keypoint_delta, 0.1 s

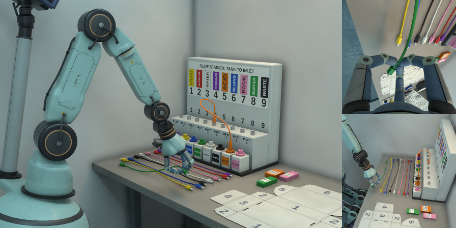R 49 525 1472, 39 91 13, 87 -42 26, 3, tips 0 -13 132, 7 4 131, -5 5 130. Base. Camera 610, 0 21 98, 100 0 0

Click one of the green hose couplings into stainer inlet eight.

R499472494536482518527481508t500506496i492495495m505495496 B500500500
